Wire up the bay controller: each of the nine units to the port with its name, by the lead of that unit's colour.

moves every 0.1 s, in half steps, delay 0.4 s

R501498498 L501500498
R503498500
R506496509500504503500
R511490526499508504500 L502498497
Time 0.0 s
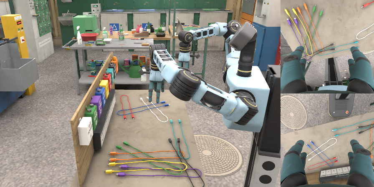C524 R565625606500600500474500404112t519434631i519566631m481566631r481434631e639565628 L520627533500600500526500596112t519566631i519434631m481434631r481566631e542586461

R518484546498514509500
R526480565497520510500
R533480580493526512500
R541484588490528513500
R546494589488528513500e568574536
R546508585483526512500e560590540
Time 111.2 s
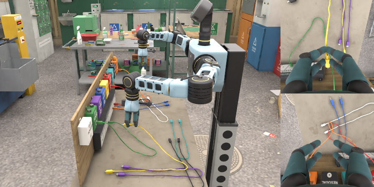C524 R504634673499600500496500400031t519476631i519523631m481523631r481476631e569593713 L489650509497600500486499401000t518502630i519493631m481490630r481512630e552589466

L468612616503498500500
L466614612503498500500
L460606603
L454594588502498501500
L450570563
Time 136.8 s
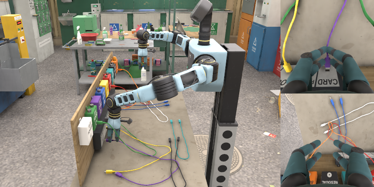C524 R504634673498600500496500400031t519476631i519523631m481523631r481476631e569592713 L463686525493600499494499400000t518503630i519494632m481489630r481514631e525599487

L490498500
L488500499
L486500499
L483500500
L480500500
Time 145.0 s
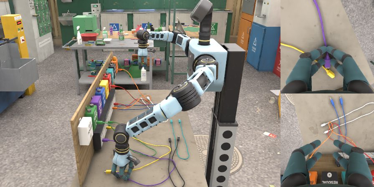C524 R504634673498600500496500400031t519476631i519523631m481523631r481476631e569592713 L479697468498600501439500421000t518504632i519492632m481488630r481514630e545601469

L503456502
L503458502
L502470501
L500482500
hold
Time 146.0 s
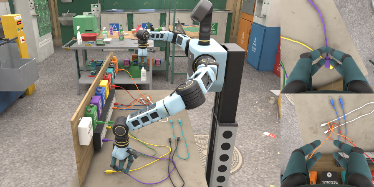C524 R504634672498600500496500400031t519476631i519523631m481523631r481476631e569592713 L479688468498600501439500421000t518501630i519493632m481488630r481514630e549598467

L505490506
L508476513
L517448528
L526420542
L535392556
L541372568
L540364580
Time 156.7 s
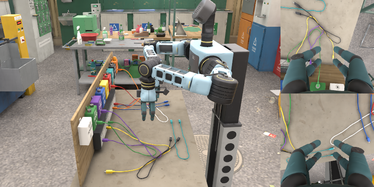C524 R522657581502600500520499598031t519476631i519523631m481523631r481476631e515599657 L517635483498600500513500401030t519523631i519477631m481477631r481523631e587588450

hold
hold
hold
hold
hold
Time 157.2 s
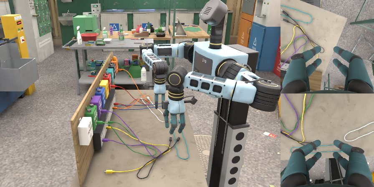C524 R527657565502600501507499600031t519476631i519523631m481523631r481476631e511599641 L534634467498600500525500403030t519523631i519477631m481477631r481523631e606588443

hold
hold
hold
R505506496500494500500
R512514484500484500500
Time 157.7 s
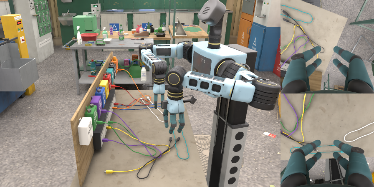C524 R527657565502600501508499600031t519476631i519523631m481523631r481476631e511599640 L533635467498600500525500403030t519523631i519477631m481477631r481523631e607588443

R527534460500464500500
R542554437500442500500
R559574412498418499500
R574590395498402499500
R578598393497394500500
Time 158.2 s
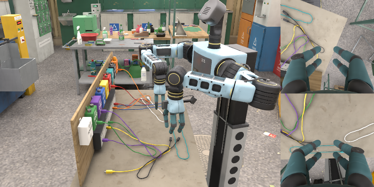C524 R528659564502600501502499600031t519476631i519523631m481523631r481476631e510600637 L533634468498600500525500403030t519523631i519477631m481477631r481523631e606588443

R575600404497392500500
R561590428496402499500
R543576452496418499500
R525552476496444499500
R512532491497466500500
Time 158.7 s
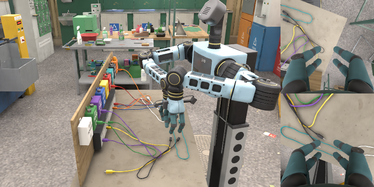C524 R542679542502600503435499576031t519476631i519523631m481523631r481476631e513610610 L533635467498600500525500403030t519523631i519477631m481477631r481523631e606588443

R506514499497484500500
hold
hold
hold
R507510518483502510500t500504500i500496500m500497500r500504500
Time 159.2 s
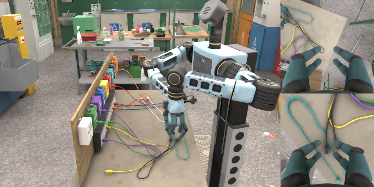C524 R548690535501600502410500543031t519476631i519523631m481523631r481476631e517614601 L533635468498600500525500403030t519523631i519477631m481477631r481523631e606588443

R514518531468504516500t500509497i500488496m500487496r500512496
R520524537464504518500t500503500i500497500m500497500r500503500
R519526532469504514500t500509497i500486496m500486495r500514496
R512524517t500498502i500503502m500504502r500497502
R506518505t500497501
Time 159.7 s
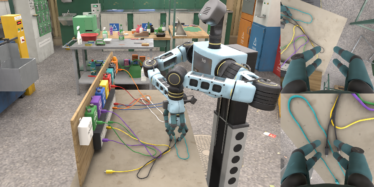C524 R549691536498600497410499543027t519479631i519521631m481522631r481478631e515614605 L533635467498600500525500403030t519523631i519477631m481477631r481523631e606588443

R498510493497500500500r500492502
R492504484i500504501r500496501
R490500483
R491502486
hold
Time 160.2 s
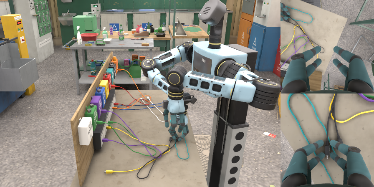C524 R551696540490598481411500545019t519481631i519517631m481518631r481483631e515617609 L533634468498600500525500403030t519523631i519477631m481477631r481523631e606588443

Rm500502500
Rm500503501
hold
Rm500503501
hold
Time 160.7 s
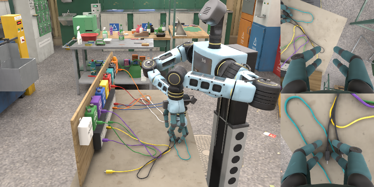C524 R549696537490598480411500545023t519480631i519519631m481518631r481480631e515617608 L533635468498600500525500403030t519523631i519477631m481477631r481523631e606588443

Rm500483496r500516497
Rm500478491r500522491
Rm500479490r500522490
Rm500479489r500521489
Rm500479489
Rr500521489
hold
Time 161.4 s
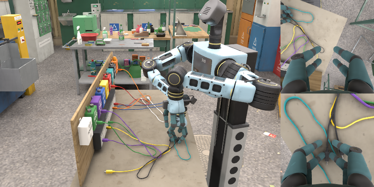C524 R549696537490598480411500545023t519480631i519519631m481511629r481488630e515617608 L533635468498600500525500403030t519523631i519477631m481477631r481523631e606588443

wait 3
R504494505500494500500
R508490509500484500500
R515488516500472500500
R519490522503460500500
R521496526512454497500
R522502524524452495500
R520510517534460495500
R514516511538470493500
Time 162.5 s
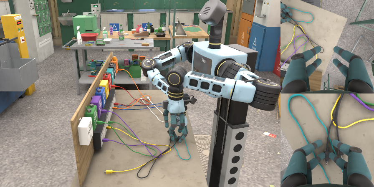C524 R551695538492598479406500535023t519480631i519519631m481511629r481488630e514615609 L533635468498600500525500403030t519523631i519477631m481477631r481523631e606588443

R508512506528484496500
R505506504
R502500504506498499500
R502500504
hold
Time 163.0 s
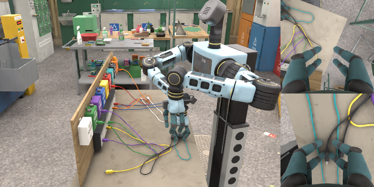C524 R554697542500600498400500506023t519480631i519519631m481511629r481488630e516612602 L533635468498600500525500403030t519523631i519477631m481477631r481523631e606588443

hold
Rt500505500i500495500m500505502r500496501
R500500500499500502500
Rt500505500i500495500
Rt500505500i500495500r500498501
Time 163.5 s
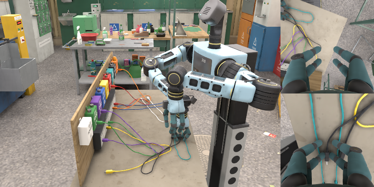C524 R555697543501600502400500504023t519480631i519520631m481511629r481488630e516612601 L533634468498600500525500403030t519523631i519477631m481477631r481523631e606588443

Rt500505500i500495500
Rt500505500i500495500
Rt500505500i500495500r500499500
Rt500505500i500495500
Rt500505500i500494500
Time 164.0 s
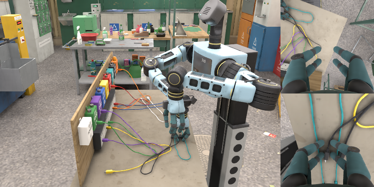C524 R555697542500600502400500504011t519487631i519514631m481515631r481484631e516612600 L533635468498600500525500403030t519523631i519477631m481477631r481523631e606588443

R503502502t500505500i500494500
Rt500506499i500493499
Rt500507499i500494499
Rt500517491i500474486m500478490r500523490
Rt500530478i500456465m500459472r500542472
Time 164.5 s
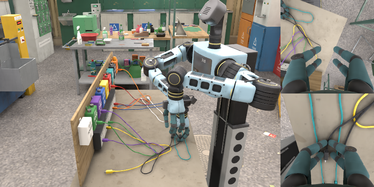C524 R555697542500600502400500504001t519493632i519510632m481516631r481483631e516612601 L533635468498600500525500403030t519523631i519477631m481477631r481523631e606588443

Rt500539465i500448443m500453454r500548455
Rt500538466i500449444m500454455r500546456
Rt500535469i500451447
hold
R500496503
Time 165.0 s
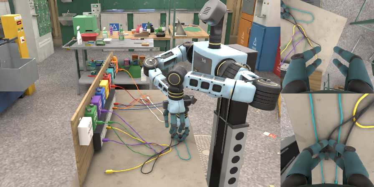C524 R555697542500600502400500504000t518497631i519508632m481511629r481488629e516612600 L533635468498600500525500403030t519523631i519477631m481477631r481523631e606588443

R500486503
R500472503
R502462501
R503458502
R503462502
R502470501
R502482501
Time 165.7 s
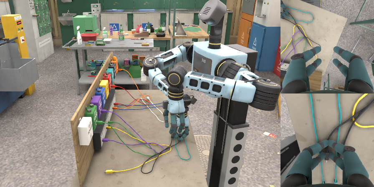C524 R554694542500600502400500504000t518497630i519507631m481510629r481489629e516610601 L533635468498600500525500403030t519523631i519477631m481477631r481523631e606588443

hold
R500496503
hold
hold
hold
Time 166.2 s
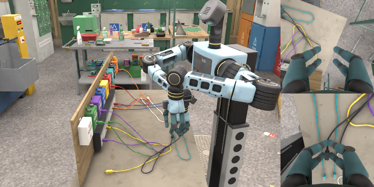C524 R555688542500600502400500504000t518497630i519507631m481510629r481489629e515607601 L533635468498600500525500403030t519523631i519477631m481477631r481523631e606588443

R496494505500506500500
R492488507500516500500
R478472513500538500500
R463456520500560500500
R447438528501582498500
R436428535501598498500
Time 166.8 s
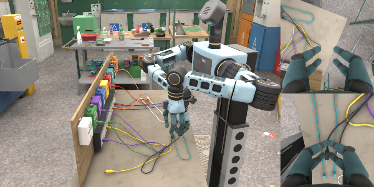C524 R554687543500600502400500508000t518498630i519507631m481510629r481489629e514607602 L533635468498600500525500403030t519523631i519477631m481477631r481523631e606588443

R433422540503608500500
R433418542503612500500
R434416545503612500500
R435418546503612500500
R437424550503612500500
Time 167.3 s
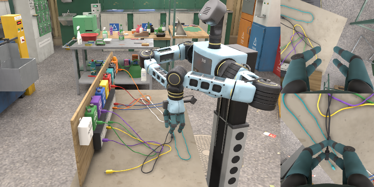C524 R543674548502600502422501563000t518498630i519507631m481510629r481489629e510602615 L533635468498600500525500403030t519523631i519477631m481477631r481523631e606588443

R436430552500614500500e505464576
R434446555500614500500e510468577
R428462559500614500500
R424480561501612498500
R423490562501612498500
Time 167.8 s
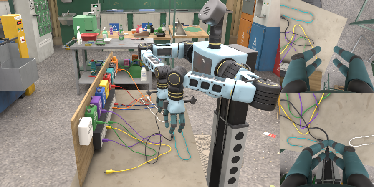C524 R528657558504600500496500600000t518498630i519507631m481510629r481489629e509594632 L533635468498600500525500403030t519523631i519477631m481477631r481523631e607588443

R423498562501612498500
R424502561500612500500
R427510558500612500500
R430520553500614500500
R437532548502614501500e512506527
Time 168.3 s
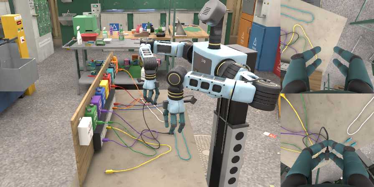C524 R510652571503600496578500563000t518498630i519507631m481510629r481489629e513592648 L533634468498600500525500403030t519523631i519477631m481477631r481523631e607588443

R440544543502614501500
R442550537500612503500
R443556532499612502500
R444558531499612502500
R445562526500612503500
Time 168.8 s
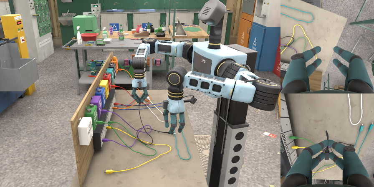C524 R496657581500600495600499490000t518498630i519507631m481510629r481489629e516594657 L533634468498600500525500403030t519523631i519477631m481477631r481523631e607588443

R453570520500612503500
R458576513500610503500e489526474
R458576506500600503500i500450446
R453572502500586503500t501533472
R452558501500560503500
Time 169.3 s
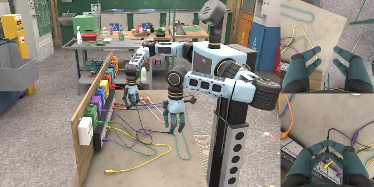C524 R484671587496600497559500419000t518499630i519508632m481510629r481489629e516600657 L533634468498600500525500403030t519523631i519477631m481477631r481523631e607588443

R452540501498538503500
R462522501
R474510501499508502500
hold
hold
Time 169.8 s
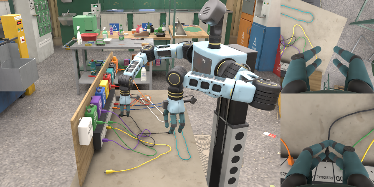C524 R473685588494600501505501400000t518499629i519508632m481510629r481489629e514605650 L533635468498600500525500403030t519523631i519477631m481477631r481523631e607588443

hold
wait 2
R487496500501500496500
R477494500500500490500
R476496499497500490500
R480498500
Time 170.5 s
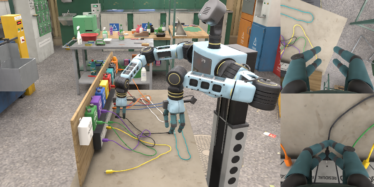C524 R470686587494600500501500400000t518499629i519508632m481510629r481489629e514606648 L533635468498600500525500403030t519523631i519477631m481477631r481523631e607588443

R486498502
R490498503
R493498502
R492498501
R490498503
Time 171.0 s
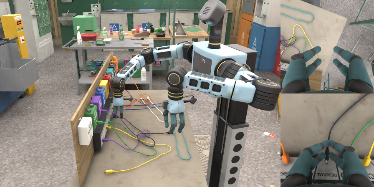C524 R465686587499600499501499400000t518499629i519508632m481510629r481489629e512607644 L533635468498600500525500403030t519523631i519477631m481477631r481523631e607588443

R489500502
R488500503
R488500503
R486500502
R485500504
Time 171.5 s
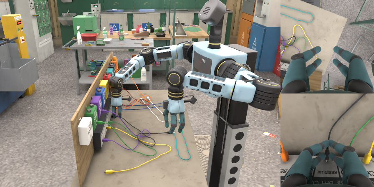C524 R463686587499600499501499400000t518499629i519508632m481510629r481489629e512607642 L533634468498600500525500403030t519523631i519477631m481477631r481523631e607588443

R483500502
R482500504
R482502504
hold
R488500503500500503500
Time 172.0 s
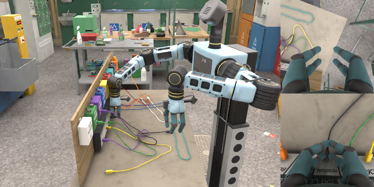C524 R462686587499600499501499400000t518499629i519508632m481510629r481489629e512608641 L534634468498600500525500403030t519523631i519477631m481477631r481523631e606588443

R496498502
hold
hold
hold
R500496503
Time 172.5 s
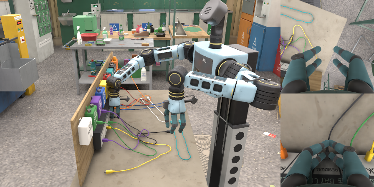C524 R461686587499600500501500400000t518499629i519508632m481510629r481489629e512608640 L533634468498600500525500403030t519523631i519477631m481477631r481523631e606588443

R502496504
hold
R502496504
hold
R496498505
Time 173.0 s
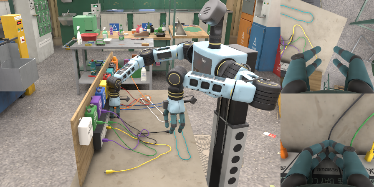C524 R461686587499600500501500400000t518499629i519507632m481510629r481489629e512608641 L533635468498600500525500403030t519523631i519477631m481477631r481523631e606588443

R492498504
R489498504
R486500505
R484500505
R484500505
hold
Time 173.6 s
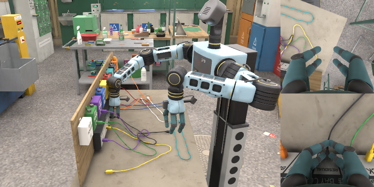C524 R461686587499600500501500400000t518499629i519508632m481511629r481489629e512608640 L534634468498600500525500403030t519523631i519477631m481477631r481523631e607588443

R492498504
R499498504
R501498506
hold
R499496504
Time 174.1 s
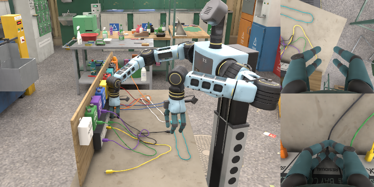C524 R461686587499600500501500400000t519499629i519508632m481511629r481489629e512608640 L534634468498600500525500403030t519523631i519477631m481477631r481523631e606588443

hold
hold
hold
R502496504
R505498504
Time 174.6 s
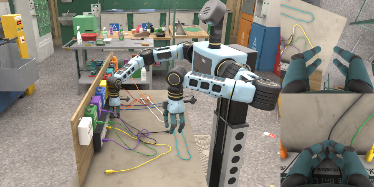C524 R461686587499600500501500400000t519499629i519508632m481511629r481489629e512608641 L533635468498600500525500403030t519523631i519477631m481477631r481523631e606588443

hold
hold
hold
R505496504500500500500t500529476i500454453m500457462r500543463 L508498493
Rt500511491i500472479m500474484r500526484 L512498481
Rt500487501i500503497m500501499r500499499 L519498454
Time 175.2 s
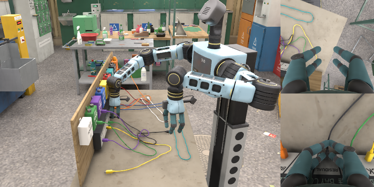C524 R461686587499600500501500400000t519499629i519507632m481511629r481489629e512608641 L533635468498600500525500403030t519523631i519477631m481477631r481523631e607588443

Rt500478502i500516500m500512502r500488502 L529498424
R506494502t500480503i500519501m500513502r500487502 L540498393
R509488502t500488501i500515501m500513501 L549498369
R513476502i500506500m500505500r500495500 L552498354
R521458506500498500500i500501500m500501500r500499500 L553500350
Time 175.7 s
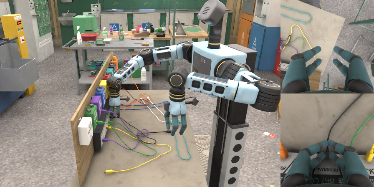C524 R461686588499600500501500400014t518484630i519514630m481517630r481483630e512608642 L536634458498600500525501403030t519523631i519477631m481477631r481523631e611590443

R528430513500496500500m500498500 L556500349
R533402522500494500500t500501500 L556498349
R533376532500490500500 L557498348
R534360541500488500500 L556498349
R536356549501486498500e527442558 L555498351
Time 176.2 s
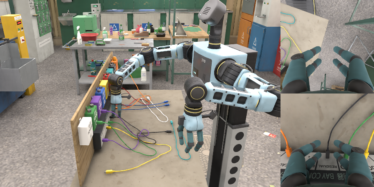C524 R464679588499600500502500400031t518476631i519524631m481524631r481476631e513604646 L546635430498600501525501403030t519523631i519477631m481477631r481523631e621595444

R538360559501486498500e533444560 L552498354
R548378576501484498500 L546498372
R560402593501484498500 L539498394
R573430610500484497500 L528496429
R580454620500486497500 L517496458
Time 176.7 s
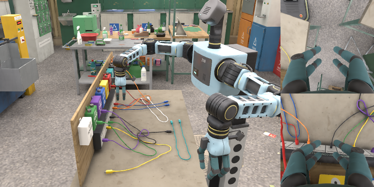C524 R471651597497600500511500401030t518477631i519524631m481523631r481476631e518593660 L558634397497600501525502403030t519523631i519477631m481477631r481523631e618593444

R576472615501488498500
R565484596501490498500 L502496494
R547490568501492498500
R527494540
R513498520
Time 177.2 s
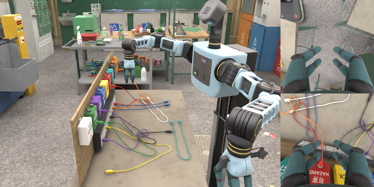C524 R486636619497600499521500402030t518477631i519524631m481523631r481476631e535590679 L564634382498600501525501403030t519523631i519477631m481477631r481523631e609591443

hold
hold
hold
hold
B500498497
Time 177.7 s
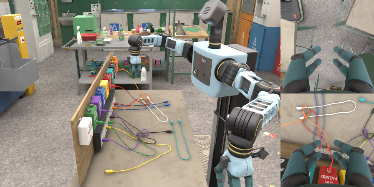C524 R492634628497600499525500403030t518477631i519524631m481523631r481476631e543592685 L563634381498600500525500403030t519523631i519477631m481477631r481523631e609591443

B500494487
R502500504 B500487474
B500480460
B499475449
B498470439
B498467432
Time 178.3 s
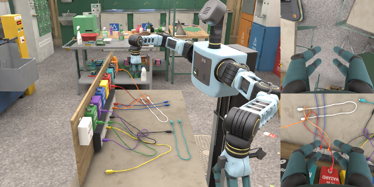C524 R493634632498600500522501403030t518477631i519524631m481523631r481476631e547592690 L558635383498600500522501403030t519523631i519477631m481477631r481523631e603591446

B498465428
B498464426
B498464427
B498466431
B498470438
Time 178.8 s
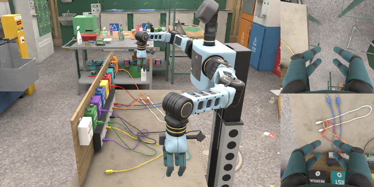C524 R506635672498600500500500400030t518477631i519524631m481523631r481476631e574592718 L516634415498600500501500400030t519523631i519477631m481477631r481523631e571591467

B499474446
B500480457
B500486470
B500492485
hold
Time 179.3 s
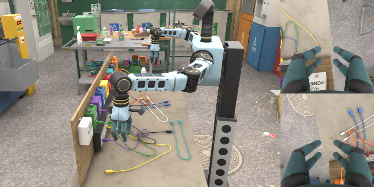C524 R532635714498600500475500403030t518477631i519524631m481523631r481476631e608592740 L476634463498600500475500403030t519523631i519477631m481477631r481523631e544591497

hold
hold
hold
hold
hold
